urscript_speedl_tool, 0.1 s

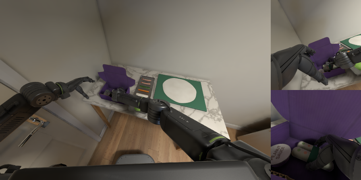R -150 625 479, -36 91 22, 41 -7 91, 65, tips 13 0 104, 20 78 105, 6 78 105, -8 34 59, -18 34 48. L -247 379 320, 42 88 22, -11 29 -95, 81, tips 13 10 103, 18 -89 104, 3 -90 105, -11 -90 102, -24 -88 86. Base. Head -2 50. Camera 657, 0 77 64, 100 0 0

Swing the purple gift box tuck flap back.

speedl(in_tool([0.045, -0.004, -0.137, 0.00, 0.00, 0.00]), a=5) # right
rq_move(49) # right
set_thumb([0.000, 0.000, 0.000]) # right
set_index([0.000, 0.000, 0.000]) # right
set_middle([0.000, 0.000, 0.000]) # right
set_ring([0.000, 0.002, -0.012]) # right
set_little([0.000, 0.000, 0.000]) # right
speedl(in_tool([0.000, 0.000, 0.000, 0.00, 0.00, 0.00]), a=5) # left
rq_move(0) # left
set_thumb([0.000, 0.000, 0.000]) # left
set_index([0.000, 0.000, 0.000]) # left
set_middle([0.000, 0.000, 0.000]) # left
set_ring([0.000, 0.000, 0.000]) # left
set_little([0.000, 0.000, 0.000]) # left
set_base([0.000, 0.000, 0.00])
set_head([0.00, 0.00])
